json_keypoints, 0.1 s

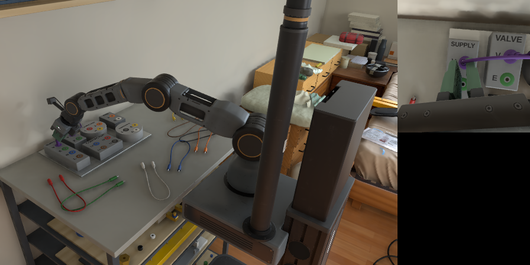R 770 194 93, 57 16 -81, 27 -96 0, 11. Base. Camera -283 806 772, 48 -72 -50, -82 -58 4
{"arm": {"points": [701.7, 175.1, 189.5, 766.1, 209.0, 92.8, 774.5, 178.8, 92.8]}, "base": [0.0, 0.0, 0.000]}

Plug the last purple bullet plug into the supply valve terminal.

{"arm": {"points": [700.4, 174.6, 187.9, 763.5, 212.6, 91.1, 774.1, 174.4, 91.1]}}
